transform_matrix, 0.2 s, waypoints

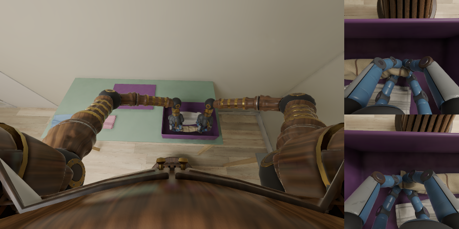R 452 -262 833, -34 4 -94, 68 70 -21, 4, tips 0 -10 175, 15 0 174, 0 14 173, -8 1 174. L 458 -36 832, -34 -3 -94, -65 73 21, 7, tips 0 14 177, 12 1 177, -1 -12 177, -12 1 177. Base. Head 0 62. Camera 102 -2 1786, 46 0 -89, 0 -100 0
right matrix: -0.645 0.685 -0.338 0.452 0.716 0.697 0.043 -0.262 0.265 -0.214 -0.940 0.833; gripper: 0.004; thumb: 0.000 -0.010 0.175; index: 0.015 0.000 0.174; middle: 0.000 0.014 0.173; ring: -0.008 0.001 0.174
left matrix: -0.683 -0.646 -0.342 0.458 -0.680 0.733 -0.028 -0.036 0.268 0.213 -0.939 0.832; gripper: 0.007; thumb: 0.000 0.014 0.177; index: 0.012 0.001 0.177; middle: -0.001 -0.012 0.177; ring: -0.012 0.001 0.177
base: 0.000 0.000 0.000
head: 0.000 1.083

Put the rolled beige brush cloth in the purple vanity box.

right matrix: -0.638 0.679 -0.364 0.447 0.716 0.697 0.044 -0.262 0.284 -0.232 -0.930 0.829; gripper: 0.000; thumb: 0.000 0.003 0.167; index: -0.002 0.000 0.163; middle: 0.000 -0.001 0.163; ring: 0.011 0.000 0.160
left matrix: -0.675 -0.640 -0.367 0.453 -0.680 0.733 -0.027 -0.036 0.286 0.231 -0.930 0.828; gripper: 0.000; thumb: 0.000 0.000 0.168; index: -0.010 0.000 0.163; middle: 0.000 0.009 0.163; ring: 0.010 0.000 0.162
head: 0.002 1.083
